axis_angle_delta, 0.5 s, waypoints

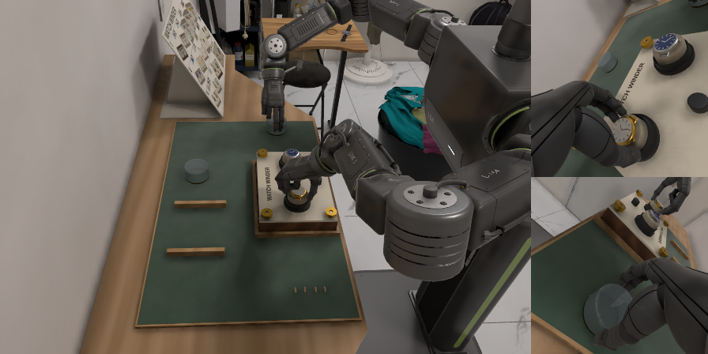R 441 -315 861, 0 0 -100, 1 100 0, 61, tips 12 2 105, 20 76 106, 5 76 106, -8 34 55, -18 32 50. L 425 33 911, 0 0 -100, -86 51 0, 42, tips 12 -10 105, 20 -65 105, 5 -64 105, -8 -35 48, -18 -35 44. Base. Camera 552 685 1539, -6 -74 -67, -100 6 3

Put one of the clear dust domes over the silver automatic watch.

right position: 0.0 0.0 0.0; gripper: 4.2; thumb: 0.0 0.1 0.0; index: 0.0 -0.2 0.0; middle: 0.0 -0.3 -0.1; ring: 0.0 0.0 0.0; little: 0.0 0.0 0.0
left position: 0.7 2.0 9.7; rotation: 0.01 0.00 1.00 4.1; gripper: 8.1; thumb: 0.1 2.1 -0.1; index: 0.0 -2.1 0.0; middle: 0.0 -2.4 0.0; ring: 0.0 0.0 0.3; little: 0.1 0.2 0.5
base: 0.0 0.0 0.0
